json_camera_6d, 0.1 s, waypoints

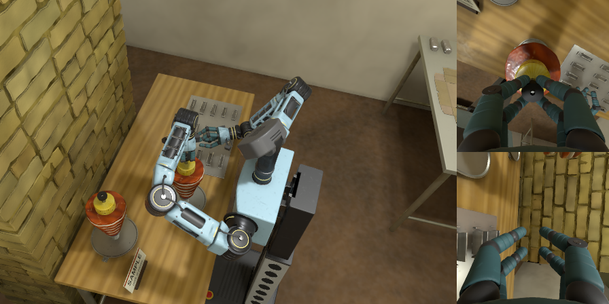R -127 -59 1751, -98 19 -4, -8 -59 -80, 19, tips 19 -18 131, 19 18 131, -19 18 131, -19 -17 131. L -167 19 1487, -10 61 78, -22 -78 58, 8, tips 19 12 130, 19 -12 131, -19 -13 131, -19 12 131. Base. Camera 1531, 10 -61 -78
{"right": {"position": [-0.127, -0.059, 1.751], "rotation": [0.177, 0.786, -0.592, -0.077, -0.589, -0.805], "gripper": 0.019, "thumb": [0.019, -0.018, 0.131], "index": [0.019, 0.018, 0.131], "middle": [-0.019, 0.018, 0.131], "ring": [-0.019, -0.017, 0.131]}, "left": {"position": [-0.167, 0.019, 1.487], "rotation": [-0.970, 0.112, -0.214, -0.219, -0.781, 0.584], "gripper": 0.008, "thumb": [0.019, 0.012, 0.130], "index": [0.019, -0.012, 0.131], "middle": [-0.019, -0.013, 0.131], "ring": [-0.019, 0.012, 0.131]}, "base": [0.000, 0.000, 0.000]}

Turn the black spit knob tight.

{"right": {"position": [-0.127, -0.059, 1.750], "rotation": [0.176, 0.788, -0.590, -0.065, -0.589, -0.806], "gripper": 0.019, "thumb": [0.019, -0.018, 0.131], "index": [0.019, 0.017, 0.131], "middle": [-0.019, 0.018, 0.130], "ring": [-0.019, -0.017, 0.131]}, "left": {"position": [-0.167, 0.019, 1.486], "rotation": [-0.967, 0.124, -0.224, -0.234, -0.782, 0.578], "gripper": 0.000, "thumb": [0.018, 0.006, 0.128], "index": [0.020, 0.002, 0.125], "middle": [-0.018, 0.002, 0.125], "ring": [-0.018, -0.004, 0.124]}, "base": [0.000, 0.000, 0.000]}
